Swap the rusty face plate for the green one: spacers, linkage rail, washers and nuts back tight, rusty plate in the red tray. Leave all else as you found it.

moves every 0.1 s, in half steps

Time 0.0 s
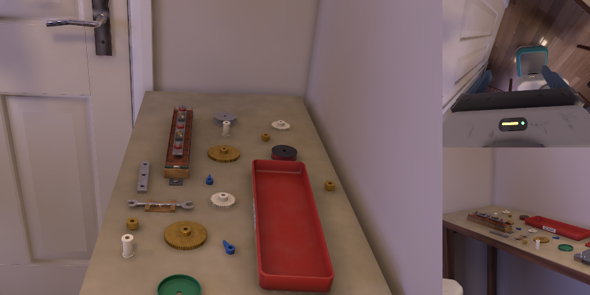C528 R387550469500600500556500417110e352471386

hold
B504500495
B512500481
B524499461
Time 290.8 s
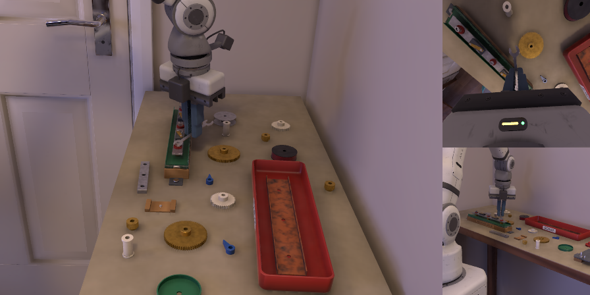C528 R490598448504599511578504438006e422482412

R520500480498566499500
R518500476498566499500
R514500474498566499500
R511500471498566499500
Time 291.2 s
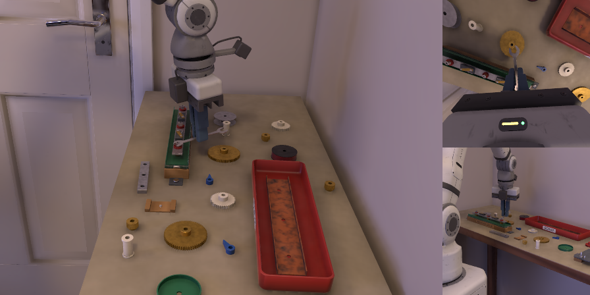C528 R494598444509599508542503409006e422482411

R509500470500566500500
R505500470499566502500
R502500468497566501500
R497500467497566501500
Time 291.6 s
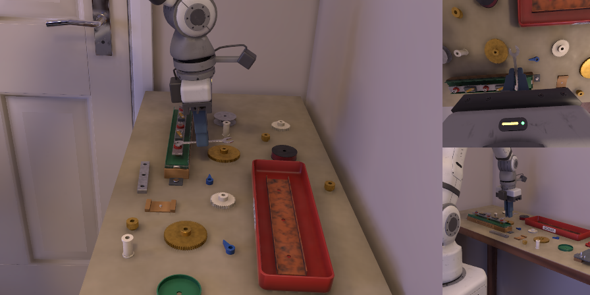C528 R495598439511599503497504400006e421482410

R494500468497568501500
R490500467499568502500
R486500470499568502500
R483500470499568502500
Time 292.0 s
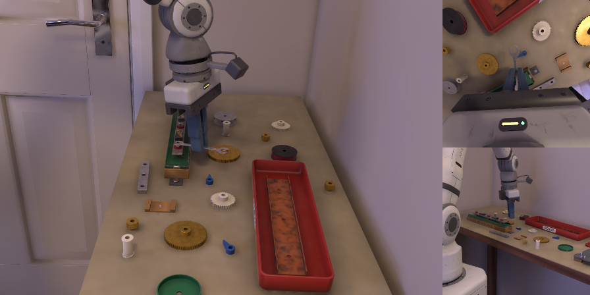C528 R493598434512599498452504412006e420481409

R479500473499564502500
R481500478498550503500
R484500485498536503500
R484500488498528503500
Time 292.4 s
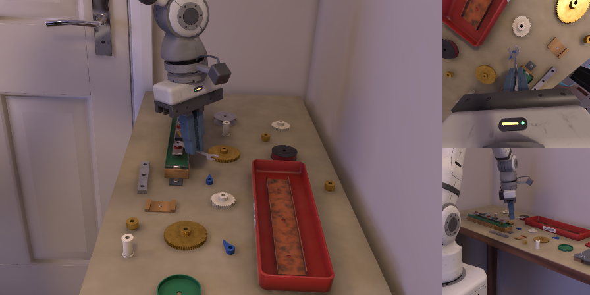C528 R491598432511599495428504431006e419480409

R484500488498526503500
R483500489498524503500
R485500490498524503500
R486500491
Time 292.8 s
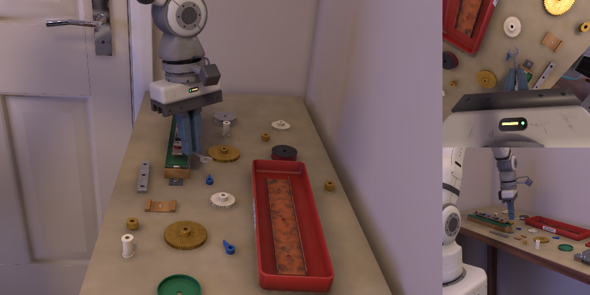C528 R490598431510599493419504442006e418480409

hold
R490500494499506502500
hold
hold
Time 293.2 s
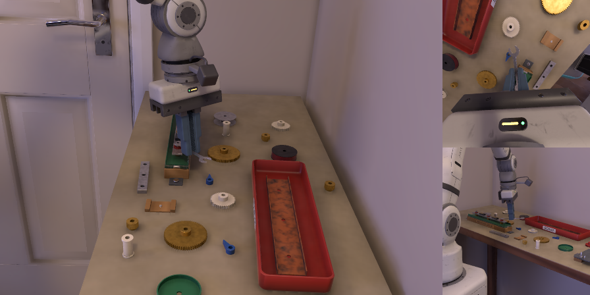C528 R490598431510599493418505443006e418480409

R498500499498490503500
R505500503498480503500
R513496499499484502500
R516490494500488500500
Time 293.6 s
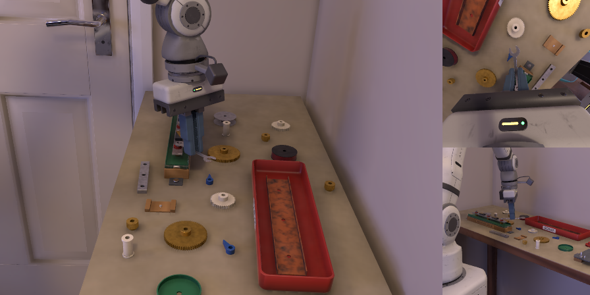C528 R491597431509599493423503436006e419480409

R509482496500474500500
R500478507500452500500
R490482527500426500500
R482492543500404500500
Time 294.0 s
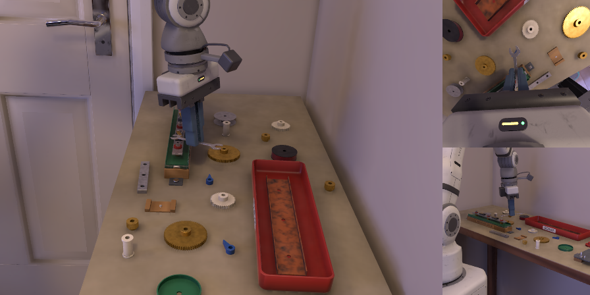C528 R491594434511599498456503410006e417479408

R477498552500392500500
R473500554500388500500
R473500554500388500500
R475500555500388500500
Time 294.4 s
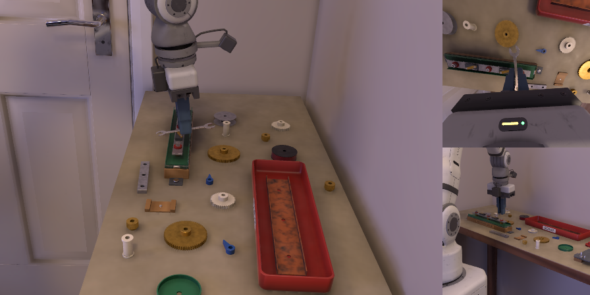C528 R486594445510599506534503406006e414479410

R474500552500388500500
R474500552500388500500
R472500551500386500500
R472500551500386500500
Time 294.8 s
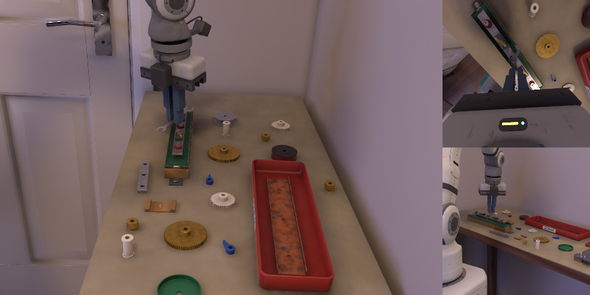C528 R481594454503599511587502451006e415479413

R472500551500386500500
R473500549500388500500
R472500548500390500500
R474500545500394500500
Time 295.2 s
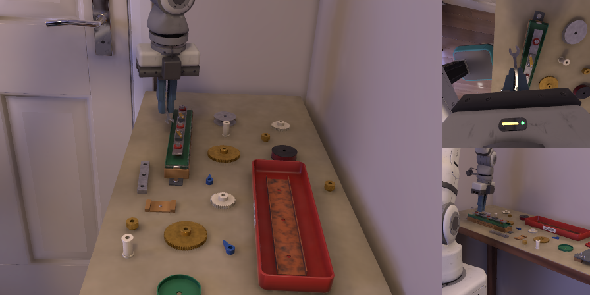C528 R474594466494599509592503539006e416481418

R481506533500410500500
R488514519500432500500
R495518508502462501500
R498518503502484501500
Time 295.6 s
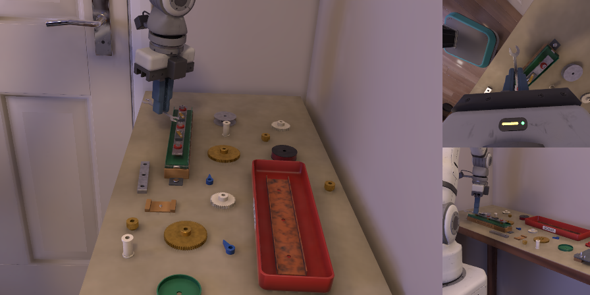C528 R472597470490599506569503573006e418483422

R500512500
R501504498
hold
hold
hold
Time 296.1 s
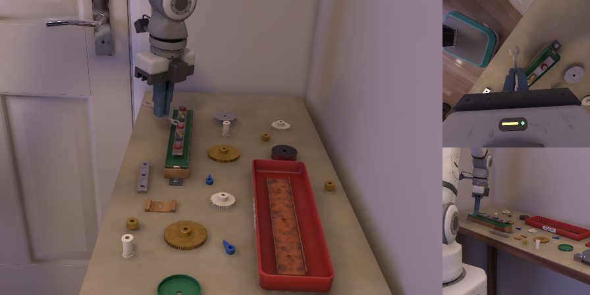C528 R472598470490599506568503573006e419484423

hold
R502500497498502499500
R505500496
R504500498500502500500
R504498500500504500500
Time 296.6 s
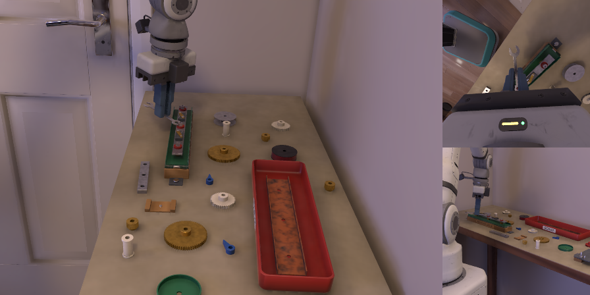C528 R473598469490599505569503573006e419484423

R505498503500508500500
R507500504500516500500
R510500506500524500500
R510500506500528500500
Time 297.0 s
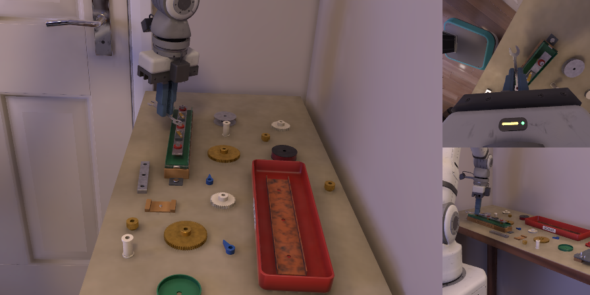C528 R474598470491599506575503566006e420484423

R513500506500528500500
R511500505500528500500
R511500505501526498500
R511500502501522498500
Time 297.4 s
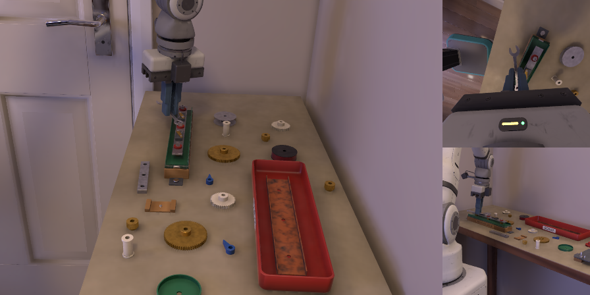C528 R477598471492599508588503548006e421485423

R509500496500516500500
R509500494
R504500493500502500500
hold
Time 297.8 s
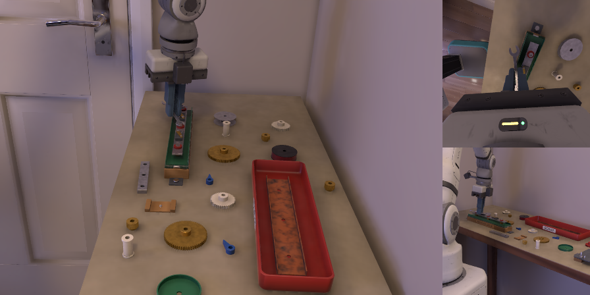C528 R478598471493599509591503541006e422485423

hold
R504500500500514500500
R511500502500528500500
R518498502500544500500
